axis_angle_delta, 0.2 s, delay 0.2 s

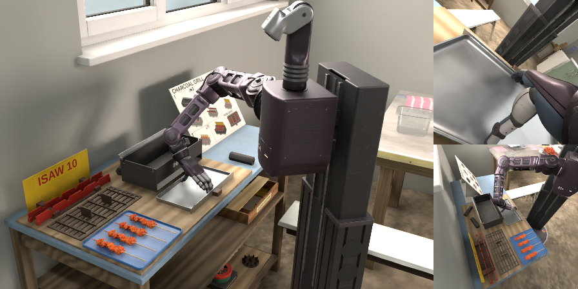R 246 -365 14, 1 0 -100, -70 72 -1, 81, tips 12 -22 95, 18 107 92, 3 107 92, -10 110 89, -26 105 71. Base. Camera 489 1067 844, -20 -89 -41, -98 21 2

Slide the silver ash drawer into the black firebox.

position: -2.5 -3.8 0.8; rotation: -0.66 -0.75 -0.09 5.6; thumb: 0.6 -2.8 -3.0; index: -0.1 1.2 -1.1; middle: 0.1 1.5 -0.9; ring: 0.0 0.7 -0.5; little: 0.0 0.0 -0.1
base: 0.0 0.0 0.0
